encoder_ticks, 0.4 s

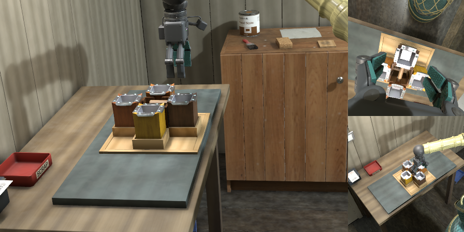R joints 143 55 48 114 -63 -84 -117, 636 -311 222, 1 0 -100, 28 96 0, 98. Torso joints 519. Camera 776 1277 727, -7 -92 -38, -99 10 -8
3678,2679,2593,3344,1328,1096,715,98,519

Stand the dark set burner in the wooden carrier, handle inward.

3692,2673,2597,3333,1344,1078,708,98,519
